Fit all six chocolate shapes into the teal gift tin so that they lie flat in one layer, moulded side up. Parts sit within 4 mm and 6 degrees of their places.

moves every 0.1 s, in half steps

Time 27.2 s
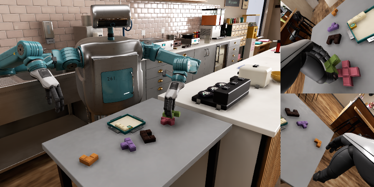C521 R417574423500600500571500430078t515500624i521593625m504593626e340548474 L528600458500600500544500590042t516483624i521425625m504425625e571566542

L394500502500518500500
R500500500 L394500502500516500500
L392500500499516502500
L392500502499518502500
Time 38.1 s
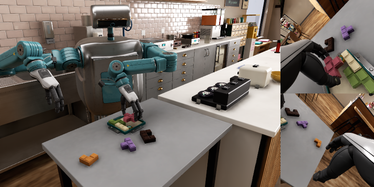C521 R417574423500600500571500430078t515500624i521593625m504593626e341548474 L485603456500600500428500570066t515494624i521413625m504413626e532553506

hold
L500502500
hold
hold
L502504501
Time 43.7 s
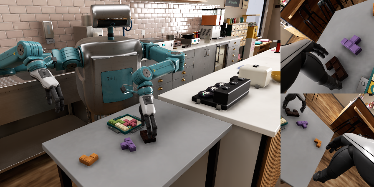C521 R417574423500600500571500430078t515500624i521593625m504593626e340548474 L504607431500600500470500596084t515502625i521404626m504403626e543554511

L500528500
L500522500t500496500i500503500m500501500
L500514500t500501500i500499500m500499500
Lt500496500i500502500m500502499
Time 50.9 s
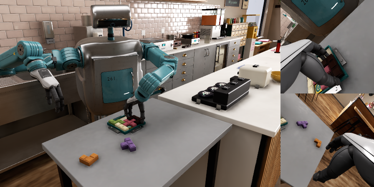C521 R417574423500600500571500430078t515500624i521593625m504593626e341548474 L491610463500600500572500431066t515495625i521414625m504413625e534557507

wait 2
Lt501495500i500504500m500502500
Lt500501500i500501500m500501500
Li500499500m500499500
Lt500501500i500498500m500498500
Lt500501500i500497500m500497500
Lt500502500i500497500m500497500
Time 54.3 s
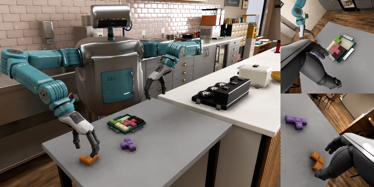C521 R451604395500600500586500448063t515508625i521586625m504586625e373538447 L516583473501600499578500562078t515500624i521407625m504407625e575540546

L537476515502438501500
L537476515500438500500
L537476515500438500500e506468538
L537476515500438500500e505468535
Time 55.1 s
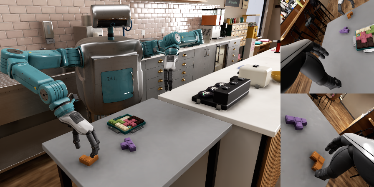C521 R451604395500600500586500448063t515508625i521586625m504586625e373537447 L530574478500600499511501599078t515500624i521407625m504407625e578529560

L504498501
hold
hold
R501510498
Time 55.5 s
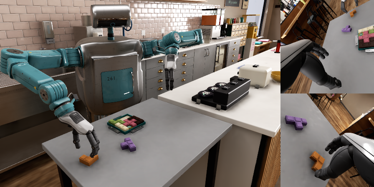C521 R451604395500600500586500448063t515508625i521586625m504586625e373537447 L531574478500600499507501600078t515500624i521407625m504407625e578529560

R501520498t500502500i500498500m500498500
R501528498t500504500i500497500m500499500
R498530499t500502500i500498500m500498500
R498526499t500502500i500498500
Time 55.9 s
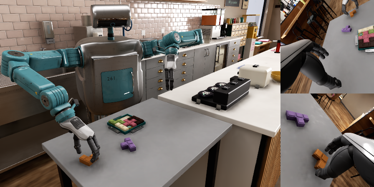C521 R450609395500600500586500448058t515511625i521583625m504584625e374539447 L531574478500600499508500600078t515500624i521407625m504407625e578529560

R500522500t500506500i500496500m500497500
R502512501t500501500i500499500m500500501
Rt500504500i500497500m500498500
Rt500498500i500501500m500499500
Rt500502500i500497500m500497500
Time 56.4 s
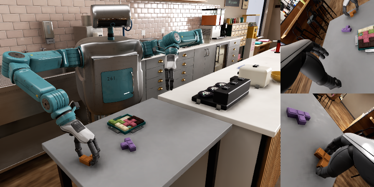C521 R451612395500600500586500448053t515514625i521580625m504582625e374541447 L531574478500600499508500600078t515500624i521407625m504407625e578529560

Rt500504500i500495500m500495500
Rm500495500
Rt500504500i500495500m500495500
Rt500499500i500499500m500495500
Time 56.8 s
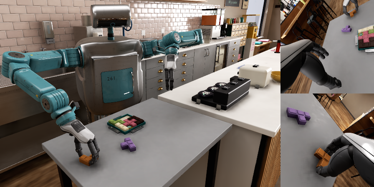C521 R451612395500600500586500448045t515516625i521576625m504577625e374541447 L531574478500600499508500600078t515500624i521407625m504407625e578529560

Rm500495500
Rt500503500i500498500m500500499
Rt500509499i500496500m500500499
Rt501513498i500493499m500499499
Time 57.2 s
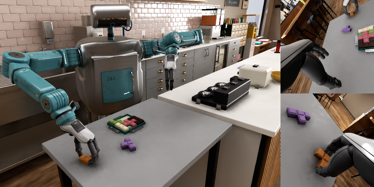C521 R451611395500600500586500448044t515516625i521575626m504576625e374541447 L531574478500600499508500600078t515500624i521407625m504407625e578529560

hold
Rt501511498i500492498m500495499
hold
hold
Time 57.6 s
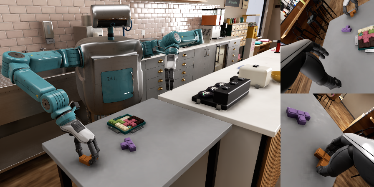C521 R451612395500600500586500448042t515518624i521575625m504575625e374541447 L531574478500600499508500600078t515500624i521407625m504407625e578529560

R500494500
R500486500e499486502
R499470502
R504456508500496500500
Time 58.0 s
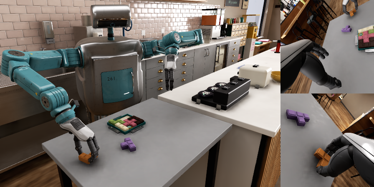C521 R451609395500600500586500448042t515518624i521574625m504575625e374538447 L531574478500600500508500600078t515500624i521407625m504407625e578529560

R511454525502488501500
R518460546502478501500
R526474568500466500500
R533488583500458500500
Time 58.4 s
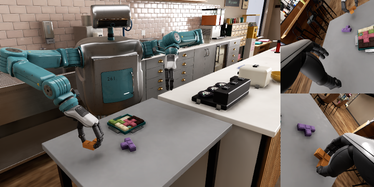C521 R454601404500600500592500462042t515518624i521574625m504575625e372537448 L531574478500600499508501600078t515500624i521407625m504407625e578529560

R537496592501454498500
R538500595503452499500e505500497
R538500595502452501500e517496493
R538500595500452500500e520494492
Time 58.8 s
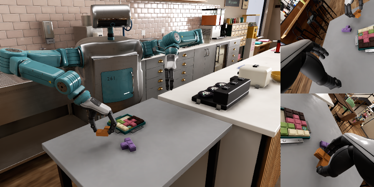C521 R461600421500600500600500491042t515518624i521574625m504575625e373537448 L531574478500600499508500600078t515500624i521407625m504407625e578529560

R538500595500454500500
R538500595502454501500
R538500595502452501500 L500498500
R538500595503452499500
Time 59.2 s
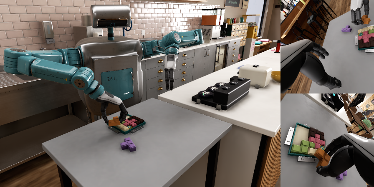C521 R470600444500600500596501529042t515518624i521574625m504575625e379537445 L531574478500600500508500600078t515500624i521407625m504407625e578529560

R538500595503454499500
R538502595500454500500e558496486
R535506590500456500500e561498487
R531510578500460500500e563502489
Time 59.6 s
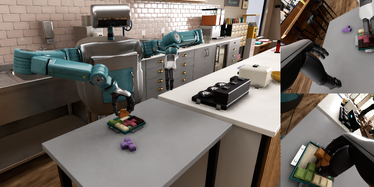C521 R478600463500600500581500559042t515518624i521574625m504575625e391536442 L531573478500600499508501600078t515500624i521407625m504407625e578529560

R523514556502472501500
R514514534501484498500
R505512516501492498500
R501508504
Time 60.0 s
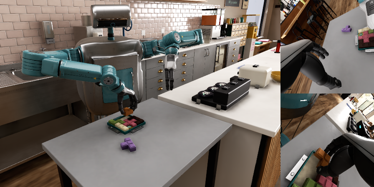C521 R481603472500600500571500571042t515518624i521574625m504575625e398538441 L531574478500600500508500600078t515500624i521407625m504407625e578529560

hold
hold
hold
R499504497
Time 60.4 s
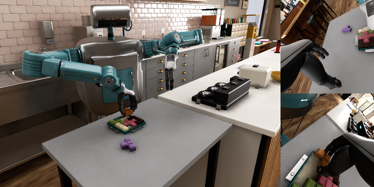C521 R481604472500600500571500571042t515518624i521574625m504575625e398539441 L531573478500600499508501600078t515500624i521407625m504407625e578529560

R499508497
R499512497
R500512500
R500510500
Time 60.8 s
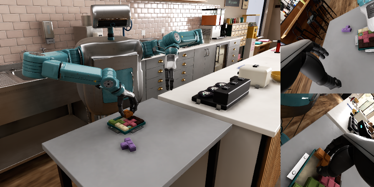C521 R481606472500600500571500571042t515518624i521574625m504575625e398540441 L531574478500600499508500600078t515500624i521407625m504407625e578529560

R500508500
R501506498
R503504499
R503508499
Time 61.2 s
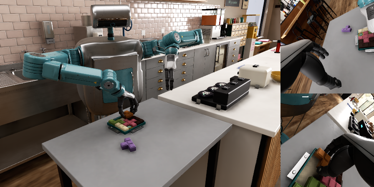C521 R481608472500600500571500571042t515518624i521574625m504575625e398541441 L531574478500600499508500600078t515500624i521407625m504407625e578529560

R500512500
R500512500
R500508500
R501504503
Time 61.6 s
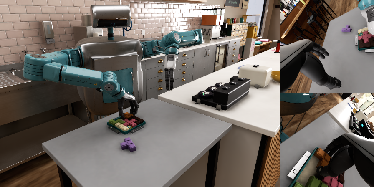C521 R481610471500600500571500571042t515518624i521574625m504575625e399542441 L531574478500600499508500600078t515500624i521407625m504407625e578529560

R501502503
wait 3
Rt500506500i500496500m500498500
Rt500501500i500499500m500499500
Rt500499500i500501500m500501500
Rt500499500i500502500m500502500
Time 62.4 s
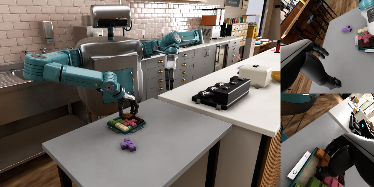C521 R481610472500600500571500571045t515516624i521576625m504576625e399542441 L531574478500600499508500600078t515500624i521407625m504407625e578529560

Rt500498500i500502500m500503500
Rt500497500i500503500m500503500
Rt500497500i500503500m500503500
Ri500503500m500503500
Ri500502500
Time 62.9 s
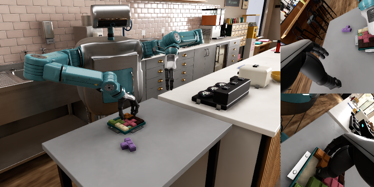C521 R481610472500600500571500571052t515513625i521580625m504581625e399542441 L531574478500600499508500600078t515500624i521407625m504407625e578529560

Ri500502500
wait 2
R500494500
R500486500
R500472500e501480503
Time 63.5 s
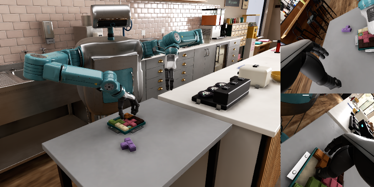C521 R481608472500600500571500571054t515512625i521581625m504581625e399541441 L531574478500600499508500600078t515500624i521407625m504407625e578529560

R501462498t500497500i500503500m500503500
R501460492500502500500t500495500i500505500m500505500
R501464479500504500500m500504500
R502476456499508502500
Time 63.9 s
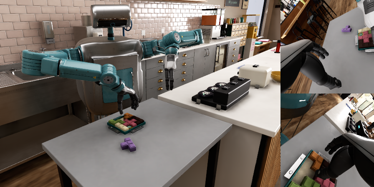C521 R481601470500600500572500570062t515509625i521585625m504585625e397537441 L531574478500600499508501600078t515500624i521407625m504407625e578529560

R503488435500512500500
R503498423500516500500
R503502417500516500500e494506500
R505500415500516500500e500502500
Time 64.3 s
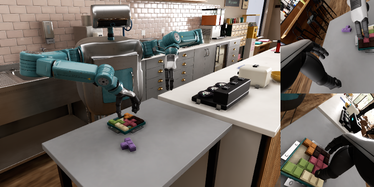C521 R482599455500600500578500562063t515508625i521586625m504586625e395539441 L530573478500600499508501600078t515500624i521407625m504407625e578529560

R505500415500516500500e504504499
R503500415500518500500
R504500413500518500500
R504500413498516499500
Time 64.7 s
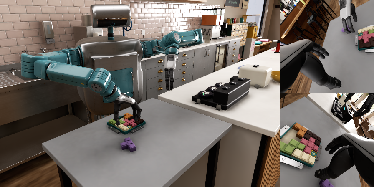C521 R483599436500600501586499552063t515508625i521586625m504586625e397541441 L531574478500600499508501600078t515500624i521407625m504407625e578529560

R505504415497516501500
R504508419499516502500
R503512429500514500500e528510497
R503516448498510499500e522506499
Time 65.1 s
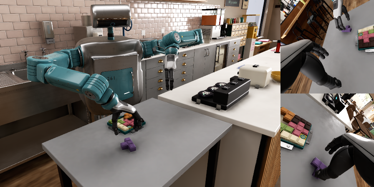C521 R484601420500600501591500542063t515508625i521586625m504586625e402543440 L531574478500600499508500600078t515500624i521407625m504407625e578529560

R502518469498506499500
R501514485
R501508496
hold
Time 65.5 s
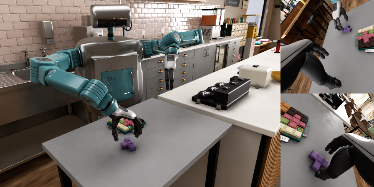C521 R484603415500600501592500540063t515508625i521586625m504586625e404545440 L531573478500600499508501600078t515500624i521407625m504407625e578529560

hold
hold
hold
R498510499
R498520499t500501500i500499500
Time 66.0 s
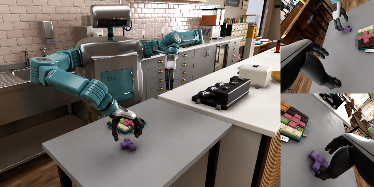C521 R484604415500600500592500540063t515508625i521586625m504586625e404545440 L531574478500600499508501600078t515500624i521407625m504407625e578529560

R500528500t500505500i500496500m500498500
R502530501t500502500i500497500
R502528501t500502500m500499500
R500522500t500506500i500496500m500497500
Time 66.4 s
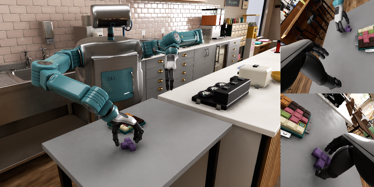C521 R484610415500600500592500540058t515511625i521583625m504584625e405549440 L531574478500600499508500600078t515500624i521407625m504407625e578529560

Rt500501500i500499500m500499500
Rt500505500i500496500m500498500
R501500498t500498500i500501500
Rt500504500i500495500m500495500
Rt500504500i500495500m500495500
